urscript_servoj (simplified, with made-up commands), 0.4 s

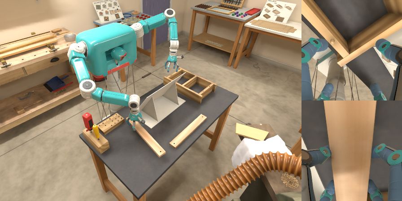R joints 62 34 -67 66 -107 79 6, 541 -209 54, 0 1 -100, -81 -59 0, 67, tips 0 -41 122, 38 0 122, 0 39 123, -40 0 123. L joints 86 95 -108 125 -89 50 54, 350 384 164, 8 -14 -99, 98 19 5, 92, tips 0 53 123, 52 0 123, 0 -52 123, -52 0 123. Torso joints 495. Base. Camera 1235 -770 1033, -53 54 -65, 71 71 1
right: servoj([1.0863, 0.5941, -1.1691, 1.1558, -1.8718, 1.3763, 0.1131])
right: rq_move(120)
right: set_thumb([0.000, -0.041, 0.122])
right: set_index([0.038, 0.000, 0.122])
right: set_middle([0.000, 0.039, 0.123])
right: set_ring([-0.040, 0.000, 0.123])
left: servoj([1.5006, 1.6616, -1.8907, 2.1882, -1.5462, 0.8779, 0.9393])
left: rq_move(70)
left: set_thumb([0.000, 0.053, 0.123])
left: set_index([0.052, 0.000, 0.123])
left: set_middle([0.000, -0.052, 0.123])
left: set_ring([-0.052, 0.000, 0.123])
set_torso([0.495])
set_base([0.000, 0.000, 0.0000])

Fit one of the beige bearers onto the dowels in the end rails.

right: servoj([1.2112, 0.7140, -1.0678, 1.3078, -1.7121, 1.5558, 0.1343])
right: rq_move(149)
right: set_thumb([0.000, -0.007, 0.109])
right: set_index([-0.009, 0.000, 0.095])
right: set_middle([0.000, -0.009, 0.094])
right: set_ring([0.010, 0.000, 0.094])
left: servoj([1.4822, 1.7046, -1.8026, 2.1838, -1.1172, 0.5467, 0.4368])
left: set_thumb([0.000, 0.053, 0.124])
left: set_index([0.053, 0.000, 0.124])
left: set_middle([0.000, -0.053, 0.123])
left: set_ring([-0.053, 0.000, 0.123])
set_torso([0.496])
